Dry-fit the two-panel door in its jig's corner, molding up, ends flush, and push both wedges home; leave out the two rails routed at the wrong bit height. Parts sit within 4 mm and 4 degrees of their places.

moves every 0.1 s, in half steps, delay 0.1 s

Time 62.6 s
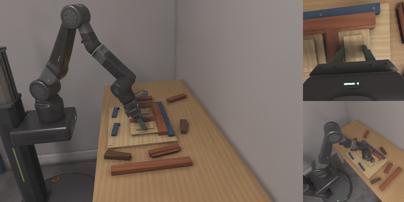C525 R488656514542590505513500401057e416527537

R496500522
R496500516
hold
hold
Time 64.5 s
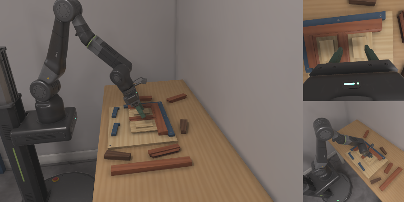C525 R486642527542591505512500401069e404519546

R479494604500502502500
R479500604500502502500
R479500604500502504500
R479498604500502504500
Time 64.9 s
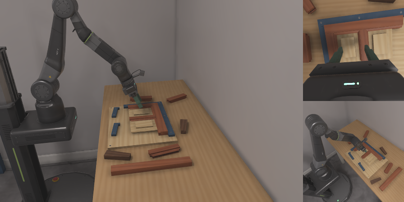C525 R481642553539592504510499401069e400517556

R479498604500504502500
R479500604500504502500
R481500604502502502500
R479502602502502504500
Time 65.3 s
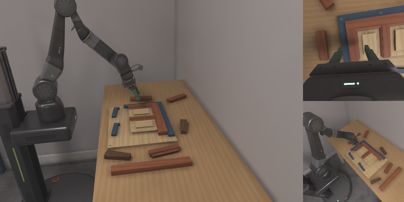C525 R478642576538593503508499400069e397517566

R479500602
R481502602500502502500
R485510600500502504500
R491522592502502504500
